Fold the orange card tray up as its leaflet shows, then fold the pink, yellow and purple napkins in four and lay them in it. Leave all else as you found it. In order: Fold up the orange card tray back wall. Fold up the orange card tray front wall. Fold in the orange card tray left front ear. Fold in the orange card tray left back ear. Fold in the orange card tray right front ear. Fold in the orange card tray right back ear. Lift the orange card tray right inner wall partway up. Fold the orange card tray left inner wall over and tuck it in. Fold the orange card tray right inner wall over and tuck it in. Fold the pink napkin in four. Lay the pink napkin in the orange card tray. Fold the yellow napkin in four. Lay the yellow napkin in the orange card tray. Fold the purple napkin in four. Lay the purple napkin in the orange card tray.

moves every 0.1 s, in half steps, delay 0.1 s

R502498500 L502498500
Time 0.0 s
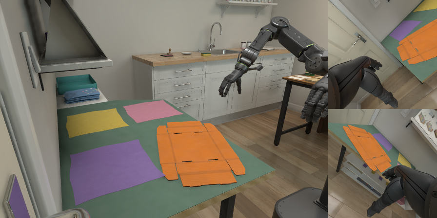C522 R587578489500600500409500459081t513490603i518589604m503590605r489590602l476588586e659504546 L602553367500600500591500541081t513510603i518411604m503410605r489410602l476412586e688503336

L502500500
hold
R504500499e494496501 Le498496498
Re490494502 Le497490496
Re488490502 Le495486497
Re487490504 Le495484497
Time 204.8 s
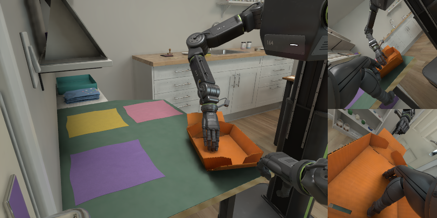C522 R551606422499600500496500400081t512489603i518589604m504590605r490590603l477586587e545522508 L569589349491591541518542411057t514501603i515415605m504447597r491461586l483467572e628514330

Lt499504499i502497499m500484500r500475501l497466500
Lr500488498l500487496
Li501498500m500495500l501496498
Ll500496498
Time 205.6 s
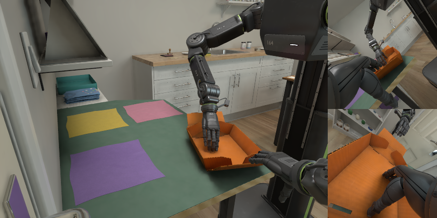C522 R551606422499600500497500400081t512489603i518589604m504590605r490590603l477586587e545522508 L569589349491591541518542411081t513511603i518411604m503410606r490410602l476412586e628514330

L500514502500502500500t500484501i500514501m500512500r500511500
L501516504500504500500t500488500i500511500m500512500r500511500l500507503
L499520504t500495500i500509500m500512500r500511500l501509502
L498520502498504500500t500495500i500504500m500505500r500510500
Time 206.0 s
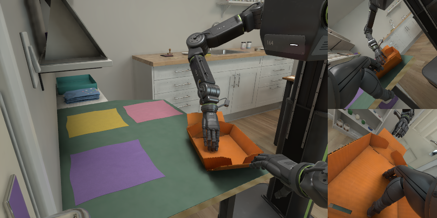C522 R551606422499600500497500400081t512489603i518589604m503590605r490590603l477586587e545522508 L569591349492591541518542411059t513495604i518425606m503422605r490421602l476421590e627516331

L499520504i500503500m500505500r500504500
L499520506t500494500m500501500r500503500
L499518508500502500500t500486499i500506500m500503500
L498518511t500498500i500501500m500501500
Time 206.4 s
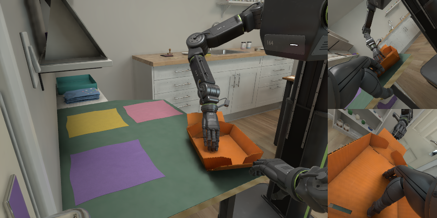C522 R551606422499600500497500400081t512489603i518589604m503590605r490590603l477586587e545522508 L569595350492591541516542411048t513490604i518430606m503429605r490429602l477429592e625518332

L498516512t500504500m500502500
L498516514
Rm499503501 L498516514
L498516514
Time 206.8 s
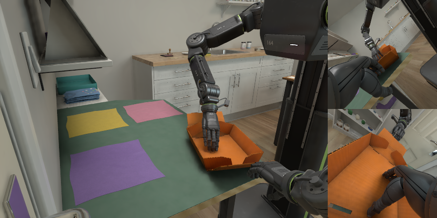C522 R551606422499600500497500400081t512489603i518589604m503590605r490590603l477586587e545522508 L569598352493591541515542411045t513489604i518432606m504431605r490430602l477429592e623520333

L498514511
L499510508
hold
L500502502
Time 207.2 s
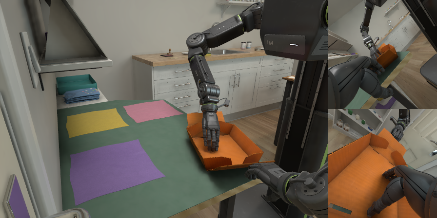C522 R551606422499600500497500400081t512489603i518589604m503590605r490590603l477586587e545522508 L569601354493591541515542411047t513490604i518431606m504431605r490430602l477429592e623521334

hold
hold
Rm499504500 L498496511
L497492519
L496486523
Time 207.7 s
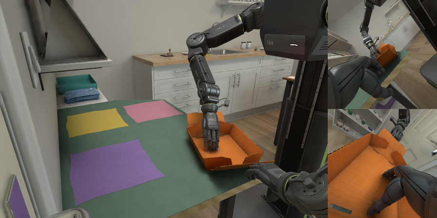C522 R551606422499600500497500400081t512489603i518589604m503590605r490590603l477586587e545522508 L568601354493591541515542411047t513490604i518431606m504431605r490430602l477429592e623521334

L498482523
L497478521502500500500
L497476519
L497476519
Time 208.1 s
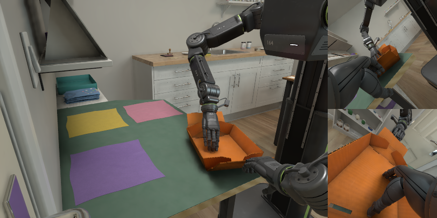C522 R551606422499600500497500400081t512489603i518589604m503590605r490590603l477586587e545522508 L568598358493591541515542410046t513490604i518431606m503431605r490430602l477429592e624519333

L497476521
L498478523m500499500
L498478523
L496480523
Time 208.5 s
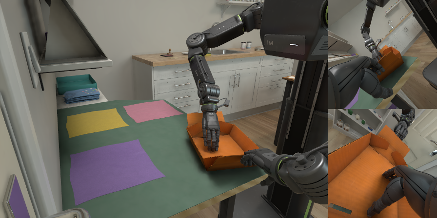C522 R551606422499600500497500400081t512489603i518589604m503590605r490590603l477586587e545522508 L567594361493591542516542411046t513490604i518431606m503432605r490430602l477429592e626517331

L496480523
L496482525
L496484527
Rm499503501 L497486529
